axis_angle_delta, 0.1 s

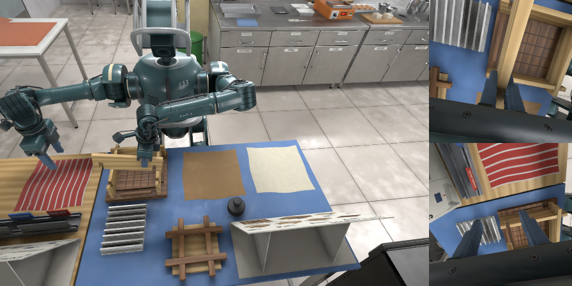R 389 -367 256, 0 4 -100, -100 1 0, 60. L 391 -93 203, -1 -21 -98, -100 1 1, 12. Base. Camera 940 58 862, -68 12 -72, 13 99 4

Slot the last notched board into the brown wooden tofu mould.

right position: 0.0 -0.6 -0.3; rotation: -1.00 -0.05 0.00 2.6
left position: -0.1 -0.6 -1.9; rotation: 1.00 -0.03 0.03 9.5; gripper: 0.0
base: 0.0 0.0 0.0
